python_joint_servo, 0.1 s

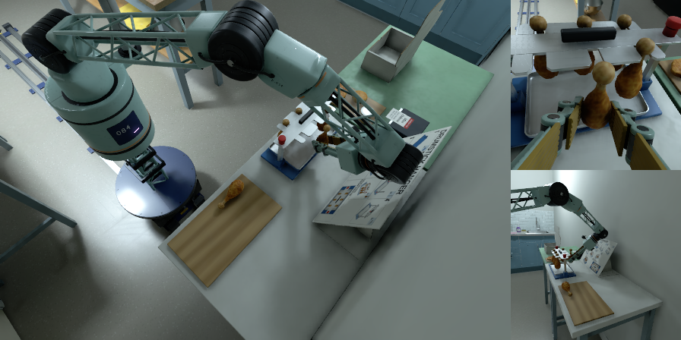R joints -19 70 55 27 94 31, 781 426 96, -68 24 -69, 34 94 0, 42. Torso joints 225. Base. Camera 982 -157 956, -32 35 -88, 74 67 -1
arm.servo_j([-0.337, 1.214, 0.953, 0.473, 1.647, 0.549])
arm.gripper.move(0.042)
torso.move(0.225)
base.move(0.000, 0.000, 0.000)

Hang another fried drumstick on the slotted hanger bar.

arm.servo_j([-0.341, 1.211, 0.965, 0.481, 1.636, 0.554])
arm.gripper.move(0.034)
